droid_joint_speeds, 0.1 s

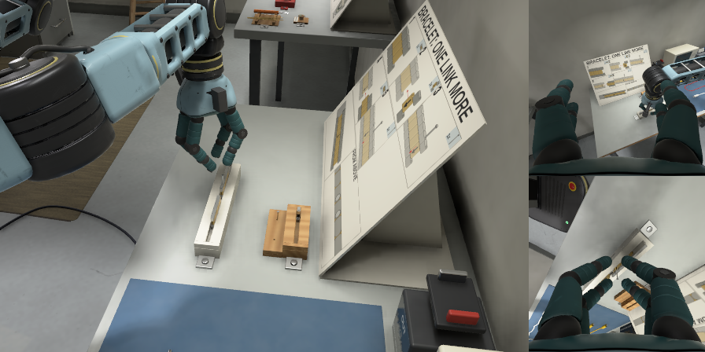R joints 106 -15 -99 55 -76 94 -138, 468 111 77, 7 -14 -99, 89 45 0, 11, tips 19 -14 131, 19 14 131, -19 14 131, -19 -14 131. L joints 16 75 50 126 105 -80 94, 386 309 393, 84 -46 -30, -51 -85 -15, 112, tips 19 66 131, 19 -66 131, -19 -66 131, -19 66 131. Torso joints 592. Base. Camera 461 -543 527, 11 79 -60, 99 -11 3

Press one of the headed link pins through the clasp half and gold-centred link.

[0.00, 0.00, 0.00, 0.00, 0.00, 0.00, 0.00, 0.90, 0.000, 0.000, 0.000, 0.000, 0.000, 0.000, 0.000, 0.000, 0.000, 0.000, 0.000, 0.000, 0.00, 0.00, 0.00, 0.00, 0.00, 0.00, 0.00, 0.00, 0.000, 0.000, 0.000, 0.000, 0.000, 0.000, 0.000, 0.000, 0.000, 0.000, 0.000, 0.000, 0.000, 0.000, 0.000, 0.00]
